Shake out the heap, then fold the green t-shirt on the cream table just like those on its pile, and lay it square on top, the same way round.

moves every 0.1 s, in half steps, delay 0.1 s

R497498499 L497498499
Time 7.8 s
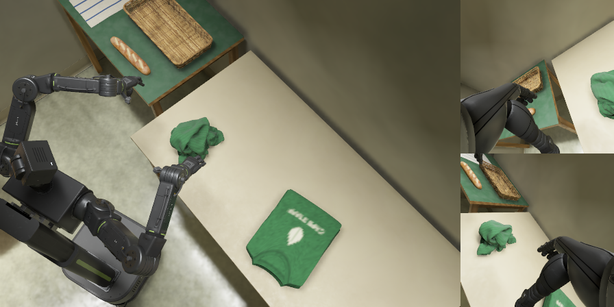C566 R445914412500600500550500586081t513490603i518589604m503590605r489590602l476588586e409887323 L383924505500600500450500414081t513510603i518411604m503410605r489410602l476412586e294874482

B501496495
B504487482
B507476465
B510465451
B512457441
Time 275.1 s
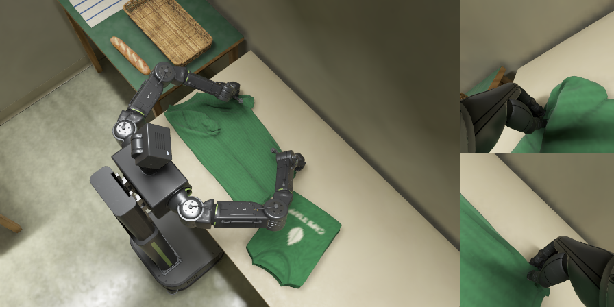C566 R550999451486599490579517559000t513529605i522540605m504542607r489538602l477540592e522926372 L486999546500600501464501407000t512471605i520461605m503460606r489462602l477460592e409924526

L497468504507506496500
L497460504507508496500
L497460504508508498500e491478505
L498466505506508499500e492480502
Re501496506 L499476507506508499500e497486504
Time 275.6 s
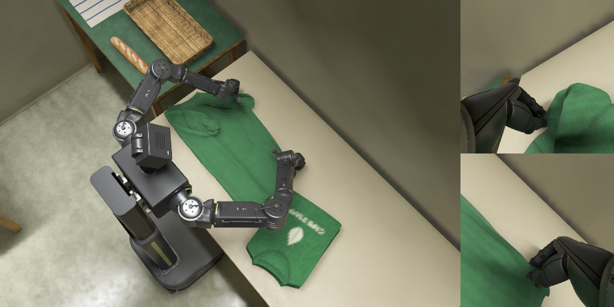C566 R550999451486599490579517559000t513529605i522540605m504542607r489538602l477540592e522926372 L486996547503600506459506409000t512471605i520461605m504460606r489462602l477460592e406919527

L501484511509510495500
L504492511509514492500
L507496517511518491500
L511498519513520490500
L515498526512520489500
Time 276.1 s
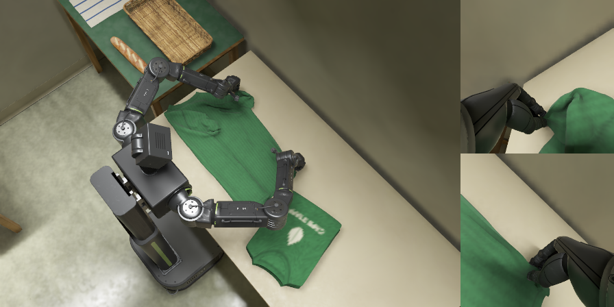C566 R550999451486599490579517559000t513529605i522540605m504542607r489538602l477540592e522925372 L487994550508599512451514414000t512471605i520461605m504460606r489462602l477460592e404919528

L518498529512520489500
L519498530512520489500
L521498529513520490500
L521498529513520490500
L521500529513520490500e505514497
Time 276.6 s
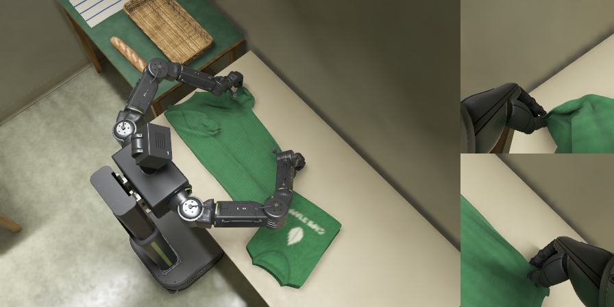C566 R550999451486599490579517559000t513529605i522540605m504542607r489538602l477540592e522925372 L492994557517597519440526425000t512471605i520461605m504460606r489462602l477460592e403922528

L517498527512520489500e503512498
L514498522512520489500e502514499
L509498516512520489500e494520501
L505500509513518490500e492526502
L501498506509514492500
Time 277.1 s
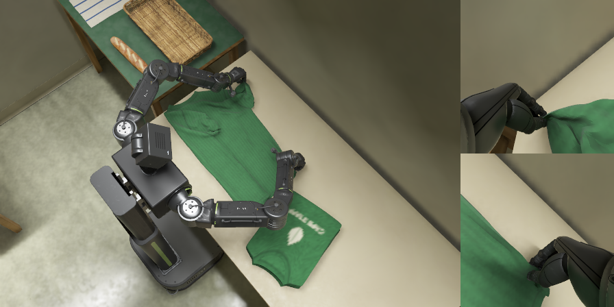C566 R550999451486599490579517559000t513529605i522540605m504542607r489538602l477540592e522925372 L496994562528593524431537438000t512471605i520461605m504460606r489462602l477460592e402925528

hold
hold
L499498498
hold
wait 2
L503500501503502496500
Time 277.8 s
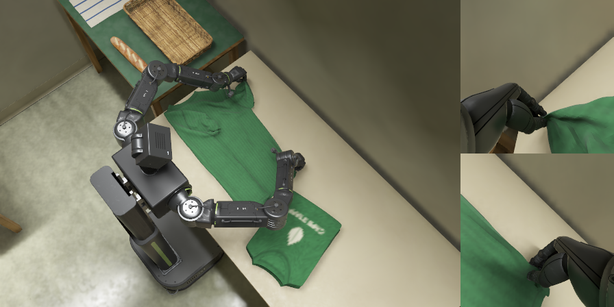C566 R550999451486599490579517559000t513529605i522540605m504542607r489538602l477540592e522925372 L497993563532591526430541442000t512471605i520461605m504460606r489462602l477460592e401927529

L509502504505504493500
L514502508508504489500
L517502509508504489500
L519504510509506488500
L522504511509506488500
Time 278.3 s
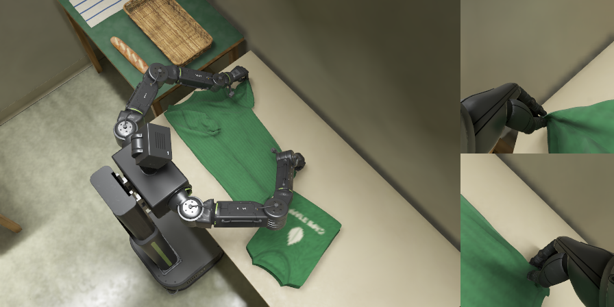C566 R550999451486599490579517559000t513529605i522540605m504542607r489538602l477540592e522925372 L500994565538588529431548446000t513471605i520461605m504460606r489462602l477460592e401932528

L522504511509506488500
L518504511508504489500
L517504509508506489500
L513504507508506489500
L506502503507504492500
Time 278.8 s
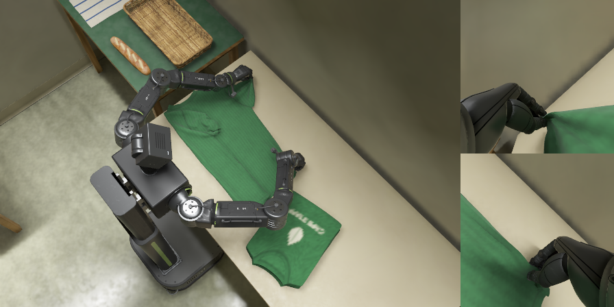C566 R550999451486599490579517559000t513529605i522540605m504542607r489538602l477540592e522925372 L505995567547582532433557453000t513471605i520461605m504460606r489462602l477460592e403940525

hold
hold
hold
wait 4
R498498497502500499500 L496490497497500504500
R496496497503500496500 L493480495495502507500
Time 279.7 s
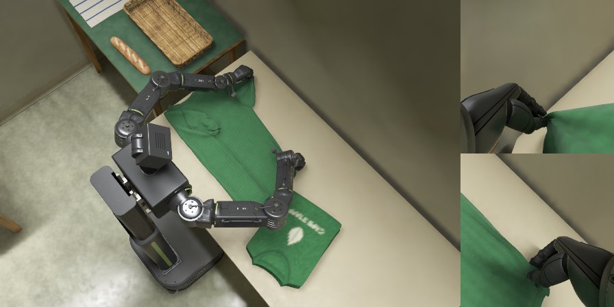C566 R550999451486599490579517559000t513529605i522540605m504542607r489538602l477540592e522925372 L506995568549581533433559454000t513471605i520461605m504460606r489462602l477460592e403941525

R495494496503500496500 L488464491492502511500
R495490496503500496500 L483454486493504513500
R495488496504500495500 L478444480492504514500e486420517
R494488494504500495500 L472440479491502512500e485416515
R494488494504500495500 L470440475491502512500e484414512
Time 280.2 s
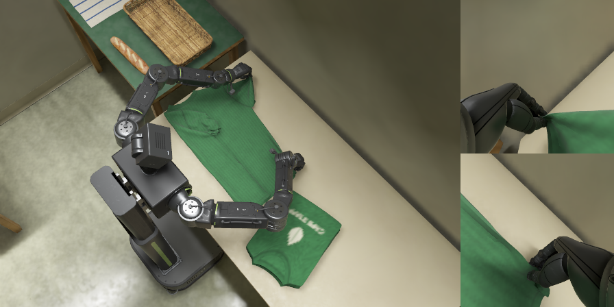C566 R549998450489599492580513559000t513529605i522540605m504542607r489538602l477540592e522925369 L503987565542586528428551453000t513470605i520461605m504460606r489462602l477460592e400927529

R493488492504500495500 L468442476492502514500
R492488493503498494500 L467446473492504514500
R491488491505498493500 L463450470491504517500e478432501
R491486491507498492500 L457452464489504518500e466442501
R490486490507498492500 L452452460489504518500e460456502
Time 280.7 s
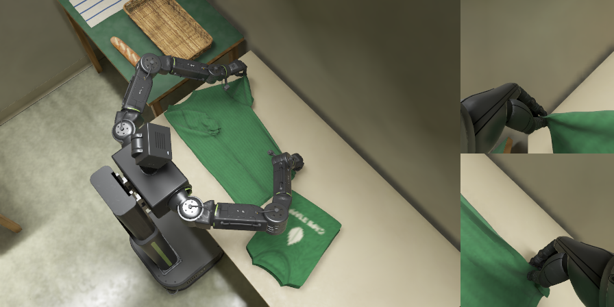C566 R548996449494600495580508560000t513529605i522540605m504542607r489538602l477540592e522924365 L495975559534591522423540451000t513470605i520461605m504460606r489462602l477460592e393911530

R489486488507498492500 L451456457489504518500e455466502
R488488486507498492500 L450464455489504518500e453474501
R488490486507498492500 L450472455490506515500e451488502
R488492486507498492500 L449476453491506512500e451496502
R486492487505496493500 L446480452492504511500
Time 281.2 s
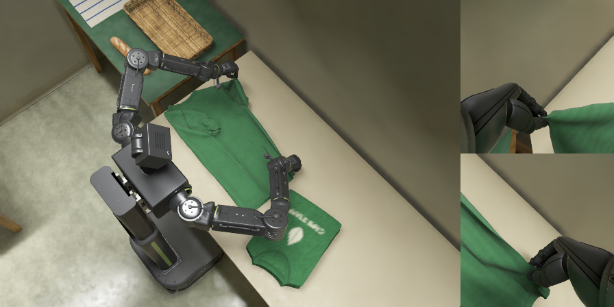C566 R546994447501600501579499561000t513529605i522541605m504542607r489538602l477540592e521924360 L484968550523596514417527451000t512470605i520461605m504460606r489462602l477460592e382906531

R486492487505496493500 L443484452494504510500
R486494487506496494500 L443488452494504510500
R485496485508496493500 L442490450494504510500
R485498485507498492500 L441498448494504510500e451512498
R485500485505500493500 L441504448496504509500
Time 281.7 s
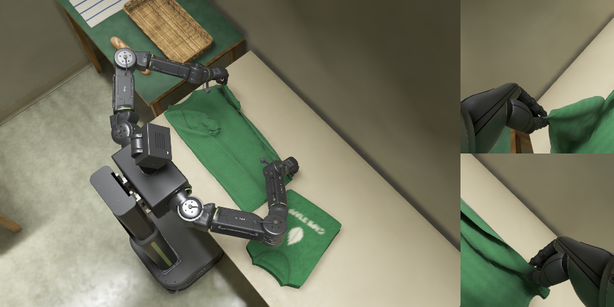C566 R543992444506600505577492564000t513529605i522541605m504542607r489538602l477540592e520925355 L472965539517598509414519452000t512470605i520461605m504460606r489462602l477460592e370906530

R485502485505500493500 L439514449496504509500
R485502485506500494500 L439520449495504507500
R485504485506500494500 L441524448495504507500
R485504485505500493500 L444528449495504507500
R486506487507500492500 L447532454497504506500
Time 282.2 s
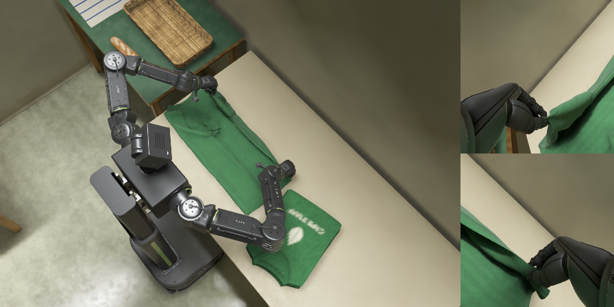C566 R541993441511599510576485563000t513529605i522541605m504542607r489538602l477540592e519927351 L459968528511599506412513454000t512470605i520461605m504460606r489462602l477460592e360911529

R486508487507500492500 L449538458
R486510487506500494500 L450546459497502504500
R487510489506500494500 L453550462497502504500
R489512488505500493500 L460552465497502504500
R489512488507500492500 L465550469497502504500
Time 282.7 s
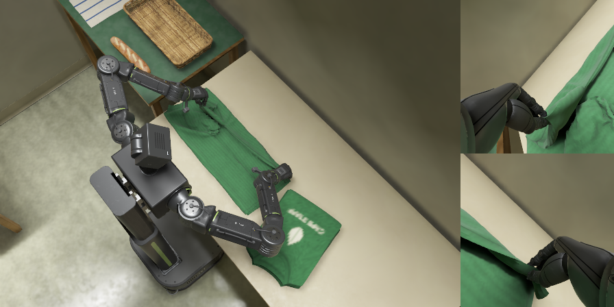C566 R538995439517598514575478562000t513529605i523541605m504542607r489538602l477540592e517930347 L448978519508600504411509456000t512470605i520461605m504460606r489462602l477460592e353917527

R488512491507500492500 L468550472497502504500
R489510492508500493500 L473548476
R489512492506500494500e498506497 L477546479e492526498
R492512493505498493500 L479542482
R492510493505500493500 L482534485
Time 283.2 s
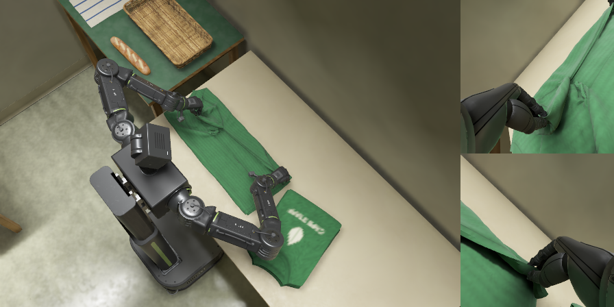C566 R536998437522596519574471561000t513529605i523541605m504542607r489538602l477540592e516932346 L442989514506600503410507457000t512470605i520461605m504460606r489462602l477460592e350922527

R494506494505500493500 L487524489
R497504495504500495500 L492514493
hold
R499500498
hold
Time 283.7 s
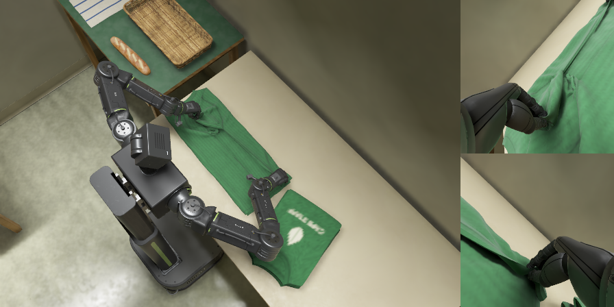C566 R535999437526594522572466560000t512531604i522539605m504541607r489538602l477540592e516933345 L439993512506600503410507457000t512470605i520461605m504460606r489462602l477460592e350923526

hold
hold
hold
hold
R502500499
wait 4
R496500497502500499500 L499504498502500499500
R496502497503500496500 L496508497
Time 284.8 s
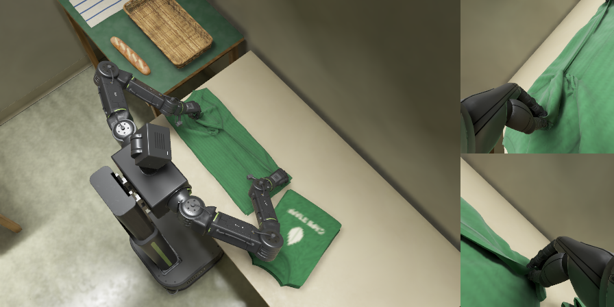C566 R536999437526594522572466560000t512531604i522539605m504541607r489538602l477540592e516933345 L440993512506600503410507457000t512470605i520461605m504460606r489462602l477460592e350923526

R496504497 L495512496503500496500
R498504497503500496500 L495512496
R498504497 L495512496502500495500
R498504497503500496500 L495512496
hold
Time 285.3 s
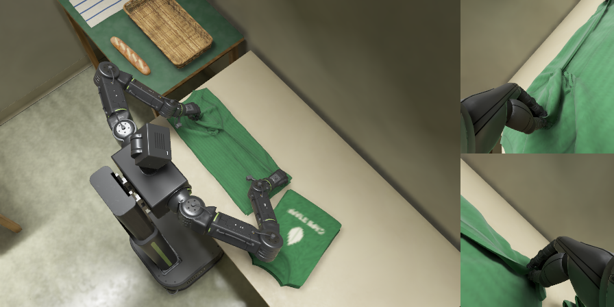C566 R535999437528593523572463559000t512531604i522539605m504541607r489538602l477540592e515934345 L439996511509600504410510457000t512470605i520461605m504460606r489462602l477460592e350925526

hold
hold
R497498499
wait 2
Rt502513495i495496498m499498497r500505500l499504500 Lt501488496i497502499m500500498r500495501l499496500
Rt501500499i497507501m499510500r499515502l498511501 Lt500500499i499492501m500489500r499485502l497485501
Rt501491500i497516501m499514499r499516501l500515500 Lt500509500i499483502m500485500r499479501l498482501
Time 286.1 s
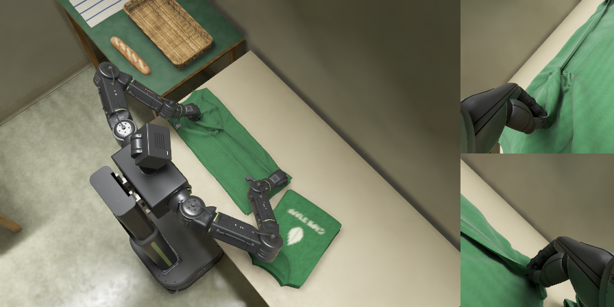C566 R535999437529593524571462559000t511532604i520541605m504543606r489541602l476542592e515935345 L439997511509599504410510457000t512470605i519460605m503459606r489459603l477458592e350925526

Rt502488500i499517500m500514499r500514499l500513500 Lt501511499i500481500m500486499r500487499l500484500
Ri498513500l501507499 Lt501509500i499486499m500490500r501493498l502492499
Rt500496500i499505499r501504499l501506499 Lr501497499
Rm500501500 Lt500501500i500498500m500497500l501499499
Ri500499500
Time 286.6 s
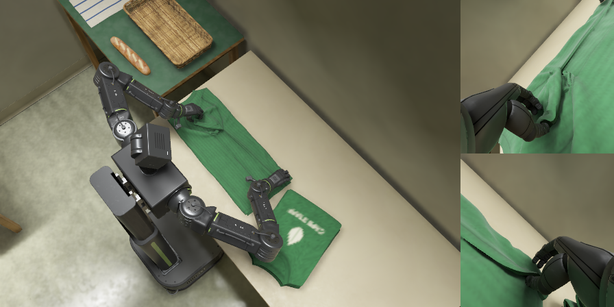C566 R535999437529593524571462559025t513521604i517558605m503558605r489558602l477558592e515935345 L439997511509599504410510457027t513480604i518441605m503442606r489442602l477440592e350925526

hold
R499498498t500497500i500503500m500503500r500504500l500503500 Lt500502500i500498500m500497500r500497500l500497500
R498492497t500493500i500507500m500507500r500507500l500507500 L497492499t500507500i500493500m500493500r500493500l500493500
R494484494 L497484499l500493500
R491474491 L496474497i500496500
R488470491 L495470496
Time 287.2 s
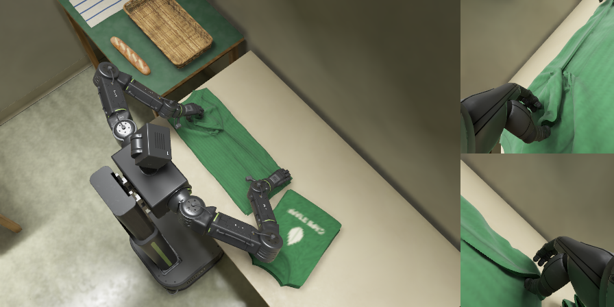C566 R535999436529593524571462559036t513515604i517564605m503564605r490564602l477566592e515934344 L439995511509599504410510457039t513486604i518435606m503435605r489435602l477433592e348924526

R488468491 L495466496
R488468491 L495468498
R491470491 L496470497
R492474493 L496474497
R495484496
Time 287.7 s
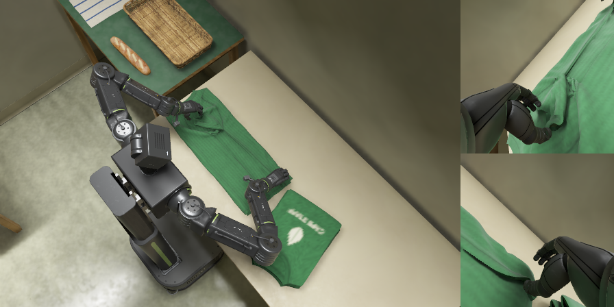C566 R533992434529593524571462559038t513514604i517565605m503565605r490565602l477567592e514931340 L438989511509599504410510457040t512487604i518434606m503434605r489434602l477432592e345923524

R496492497 L499492498
hold
hold
L497498499
hold
